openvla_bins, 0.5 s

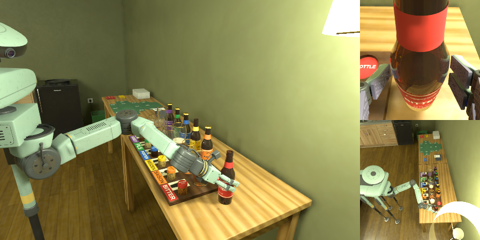R 189 245 842, 72 44 53, 44 30 -85, 80. Base. Camera 602, 2 -95 -33

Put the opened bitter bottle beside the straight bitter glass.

97 89 98 126 127 134 149 128 128 128
